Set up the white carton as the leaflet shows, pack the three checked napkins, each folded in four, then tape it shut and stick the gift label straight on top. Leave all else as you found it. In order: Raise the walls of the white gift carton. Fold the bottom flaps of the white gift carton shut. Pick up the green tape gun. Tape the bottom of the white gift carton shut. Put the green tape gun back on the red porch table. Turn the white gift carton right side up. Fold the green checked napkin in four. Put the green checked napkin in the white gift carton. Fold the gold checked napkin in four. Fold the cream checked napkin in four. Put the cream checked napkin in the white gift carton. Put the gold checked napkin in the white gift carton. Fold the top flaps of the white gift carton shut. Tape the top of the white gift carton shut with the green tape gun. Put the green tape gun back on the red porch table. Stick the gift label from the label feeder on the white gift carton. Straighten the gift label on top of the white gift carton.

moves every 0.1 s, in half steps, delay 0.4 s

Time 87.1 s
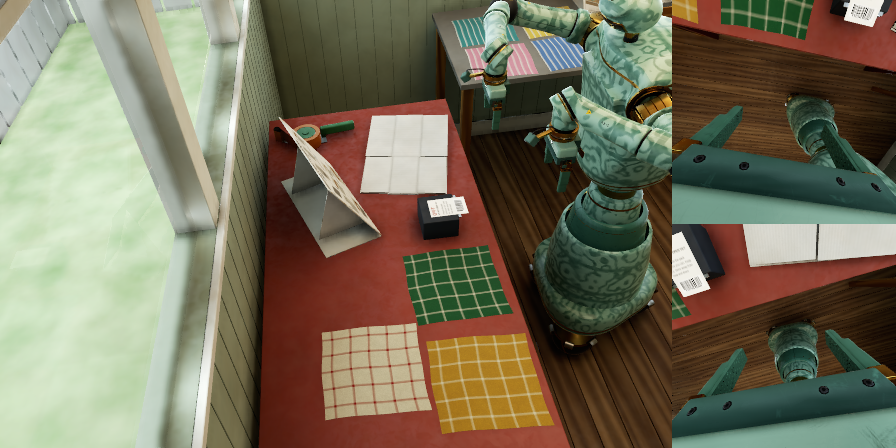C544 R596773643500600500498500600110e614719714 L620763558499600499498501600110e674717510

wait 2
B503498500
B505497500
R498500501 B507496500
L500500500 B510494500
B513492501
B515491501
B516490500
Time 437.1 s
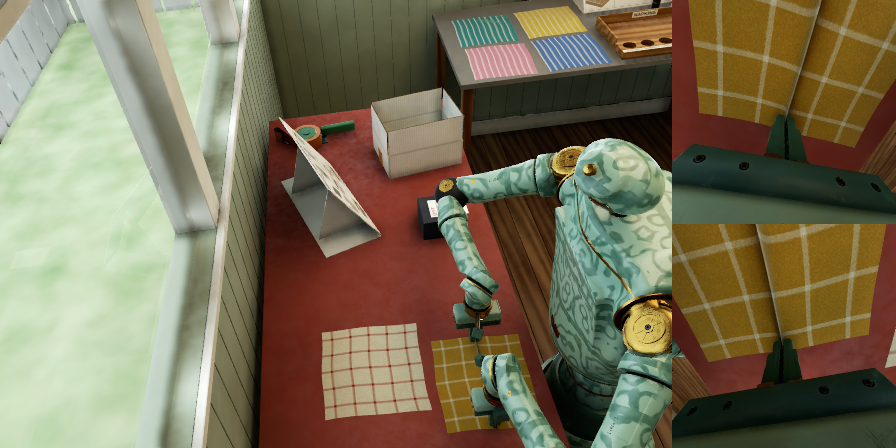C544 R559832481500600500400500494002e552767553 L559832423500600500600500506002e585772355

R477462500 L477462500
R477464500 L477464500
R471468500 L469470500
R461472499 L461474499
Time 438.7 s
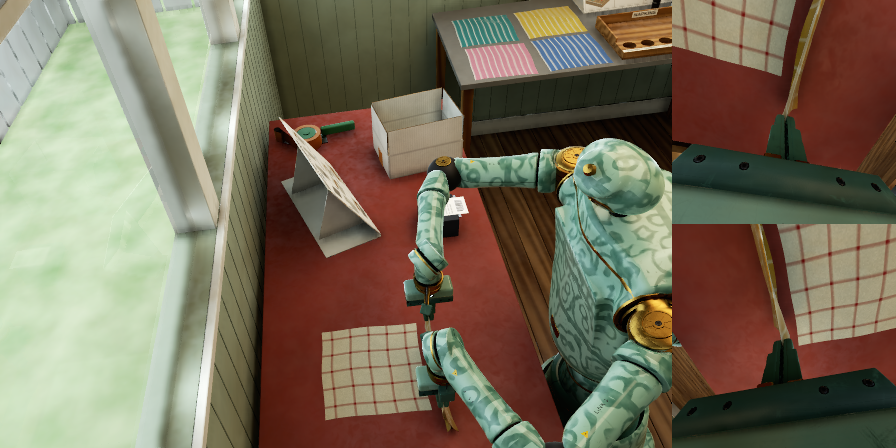C544 R528805481500600500400500494002e547747551 L528805422500600500600500506002e570757362

hold
hold
hold
hold
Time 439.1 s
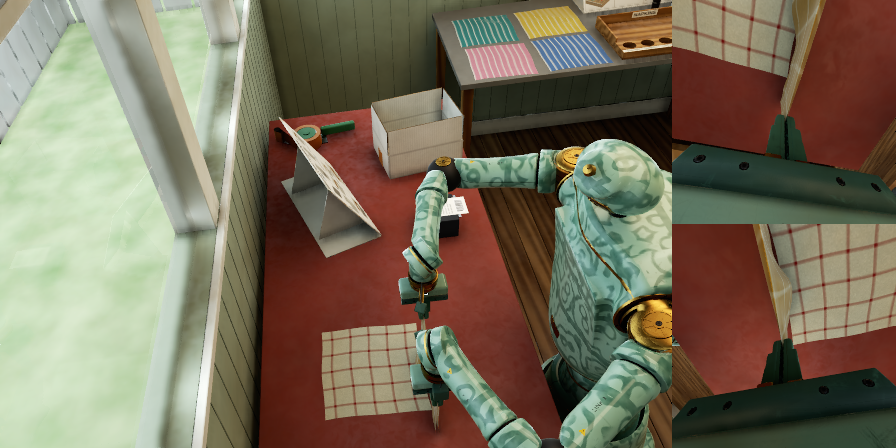C544 R526804481500600500400500494002e547747550 L526804422500600500600500506002e568756363

hold
hold
hold
hold
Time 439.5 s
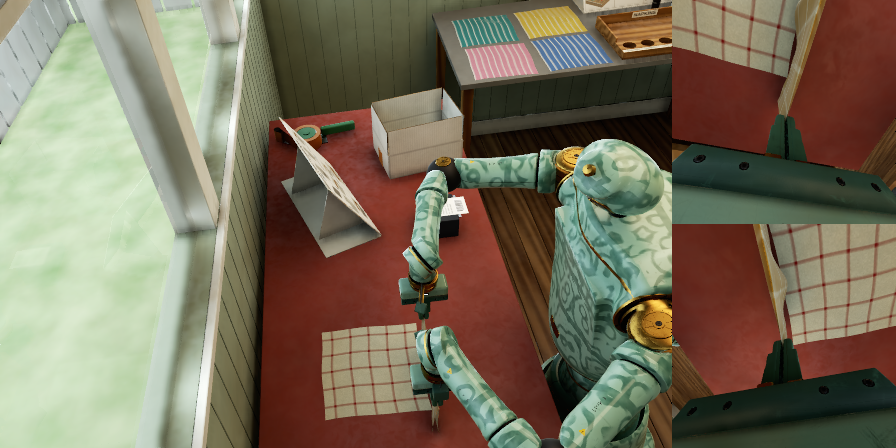C544 R526804481500600500400500494002e547747551 L526804422500600500600500506002e568756363

hold
R512508501499500502500 L513508499499500502500
R522518502498500506500 L523516500498500506500
R527520501500500508500 L527518499500500508500
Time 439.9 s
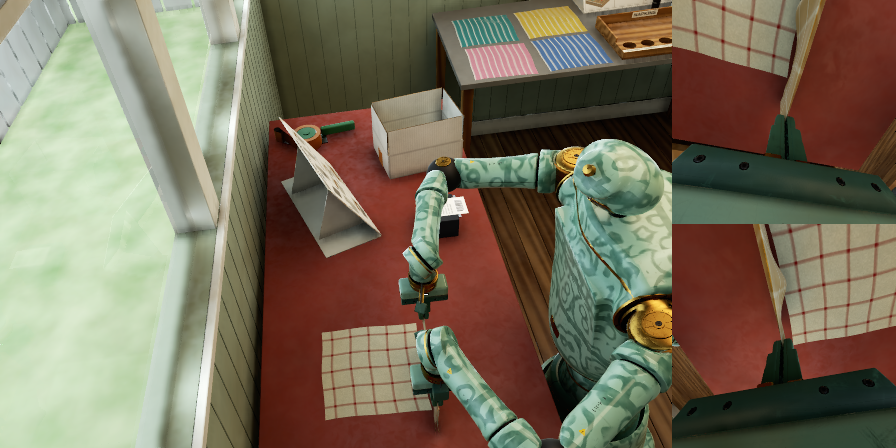C544 R526804481500600500400500494002e547747551 L526804422500600500600500506002e568756363

R525520501500500506500 L525518501500500508500
R525520501500500506500 L523518500500500508500
R522520502500500508500 L523518500500500508500
R520518502499500510500 L523518500499500510500
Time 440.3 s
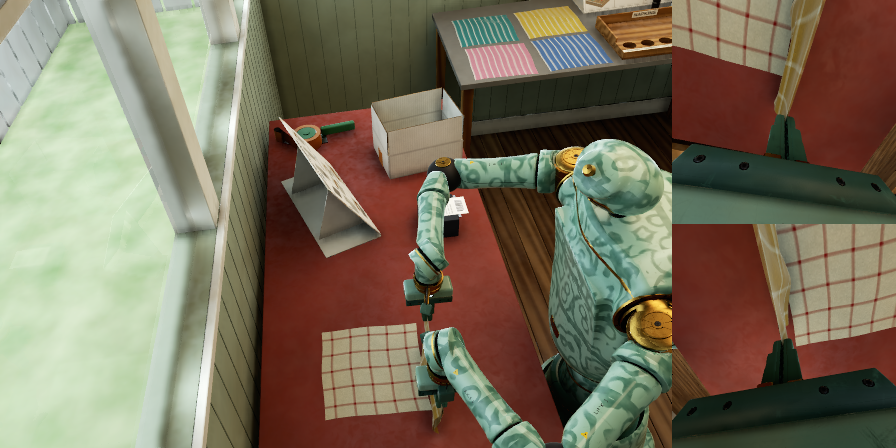C544 R529807481497600499400497494002e547748552 L529807422497600500600503506002e570757362

R521518500499500510500 L521518500499500510500
R523518500501500511500 L521518500499500510500e519522491
R522518502501500511500 L521518500499500510500
R520518502499500510500 L521518500499500510500
